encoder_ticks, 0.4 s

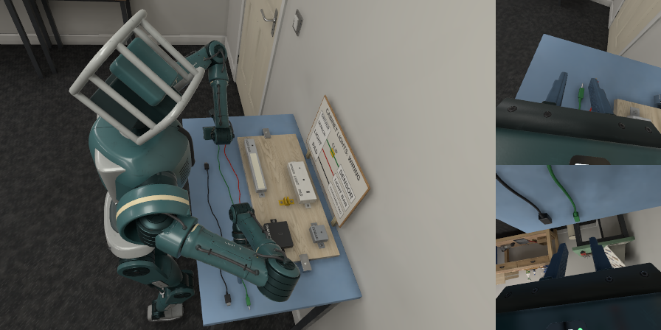R joints 86 36 -127 125 68 -111 6, 296 -299 87, 0 -77 -64, 100 1 -1, 38. L joints 92 42 -134 127 65 -107 3, 293 341 91, -1 77 -64, 100 1 0, 38. Torso joints 469. Base. Camera 91 -614 1129, 23 57 -79, 97 -22 13
3027,2455,608,3469,2825,785,2117,38,3093,2530,524,3499,2784,834,2088,38,469,0,0,2048

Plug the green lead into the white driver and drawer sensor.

3027,2454,608,3470,2826,783,2119,38,3094,2532,523,3501,2782,835,2089,38,469,21,-11,2030
